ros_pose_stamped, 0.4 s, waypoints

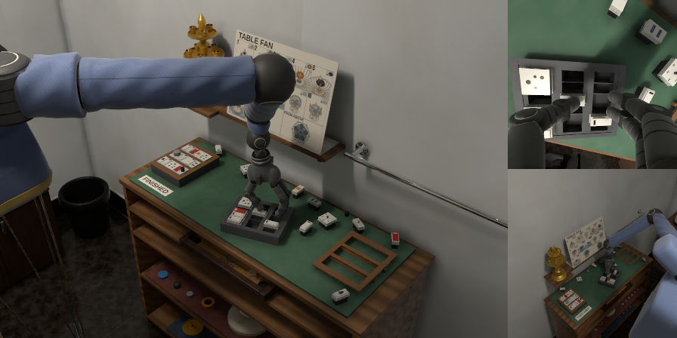R 751 -392 78, 5 -13 -99, 33 -93 14, 46, tips 0 -32 174, 15 36 178, -15 36 178. Base. Camera -387 -1336 1238, 62 55 -56, 66 -75 -1
pose: {position: {x: 0.7511, y: -0.3923, z: 0.0785}, orientation: {x: 0.983, y: 0.170, z: 0.011, w: 0.069}}
gripper: {position: 0.0461}
thumb: {thumb_x: 0.0000, thumb_y: -0.0324, thumb_z: 0.1735}
index: {index_x: 0.0152, index_y: 0.0363, index_z: 0.1777}
middle: {middle_x: -0.0152, middle_y: 0.0362, middle_z: 0.1780}
base: {forward: 0.0000, left: 0.0000, turn_left: 0.000}

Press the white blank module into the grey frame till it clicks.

pose: {position: {x: 0.7513, y: -0.3968, z: 0.0850}, orientation: {x: 0.982, y: 0.168, z: 0.012, w: 0.085}}
gripper: {position: 0.0592}
thumb: {thumb_x: 0.0000, thumb_y: -0.0449, thumb_z: 0.1795}
index: {index_x: 0.0152, index_y: 0.0355, index_z: 0.1777}
middle: {middle_x: -0.0152, middle_y: 0.0363, middle_z: 0.1780}
base: {forward: 0.0001, left: 0.0000, turn_left: 0.000}
